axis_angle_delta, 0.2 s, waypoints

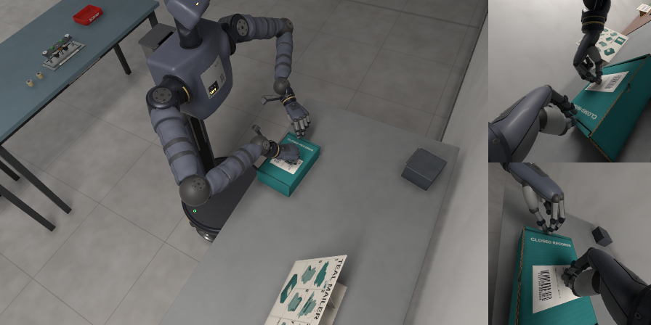R 446 -31 88, 6 7 -100, 65 76 9, 0, tips 14 45 123, 23 49 125, 5 50 124, -10 43 56, -22 41 51. L 425 108 93, 43 -31 -85, -68 50 -53, 0, tips 15 -40 124, 24 -55 126, 6 -55 125, -10 -40 66, -21 -39 59. Base. Camera 793 -762 1255, -36 45 -82, 86 50 -10

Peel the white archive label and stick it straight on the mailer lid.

right position: 0.0 -0.2 -0.5; rotation: -0.66 0.72 -0.22 0.4; thumb: 0.2 1.2 -0.5; index: -0.2 -0.7 -0.3; middle: 0.0 -0.6 -0.3; ring: 0.0 0.0 0.0; little: 0.0 0.0 0.0
left position: 0.1 0.0 -0.7; rotation: 0.42 0.51 0.75 0.2; gripper: 0.2; thumb: -0.1 0.2 0.1; index: 0.0 0.0 0.0; middle: 0.0 0.0 0.0; ring: 0.0 0.0 -0.1; little: 0.0 0.0 -0.1
base: 0.0 0.0 0.0
